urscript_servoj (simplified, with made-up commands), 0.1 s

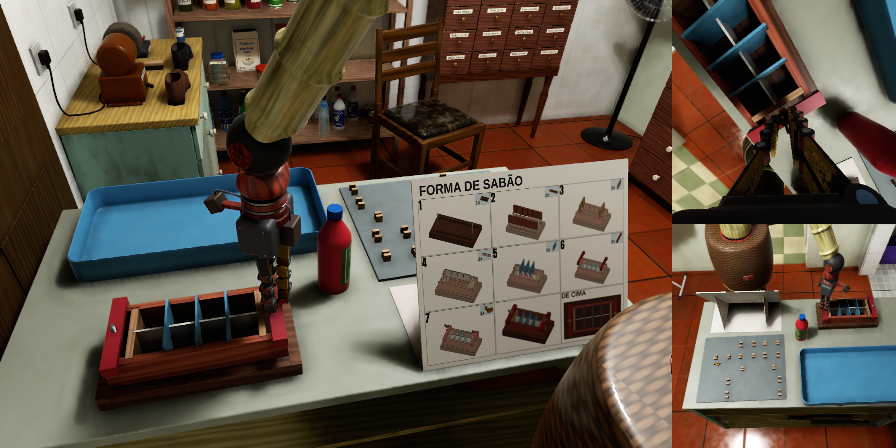R joints -35 31 33 83 0 32 168, 520 346 109, 0 0 -100, 73 -68 0, 14. Torso joints 268. Base. Camera -14 502 678, 71 -35 -61, -44 -90 1
servoj([-0.6141, 0.5364, 0.5785, 1.4552, -0.0029, 0.5615, 2.9405])
rq_move(227)
set_torso([0.268])
set_base([0.000, 0.000, 0.0000])

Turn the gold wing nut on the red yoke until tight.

servoj([-0.6141, 0.5366, 0.5796, 1.4560, -0.0063, 0.5599, 2.9621])
rq_move(208)
